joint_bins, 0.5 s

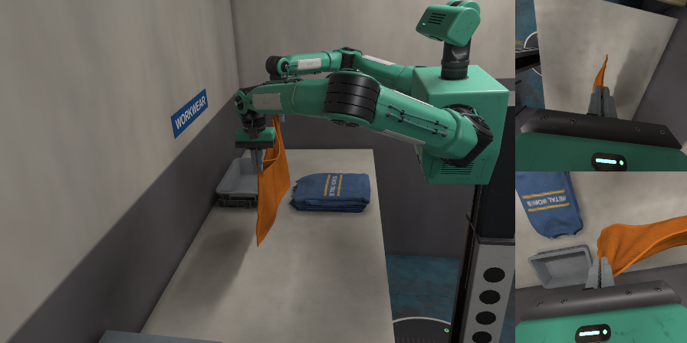R joints 102 43 -90 94 -81 97 -129, 619 -233 497, -1 1 -100, 0 100 1, 3. L joints 125 37 -124 94 117 -78 -44, 619 227 500, 0 0 -100, 100 1 0, 3. Torso joints 834. Base. Camera 350 1309 1016, 22 -88 -43, -98 -20 -9

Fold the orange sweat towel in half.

128 128 128 128 128 128 128 0 128 128 129 128 128 128 128 1 92 128 128 128
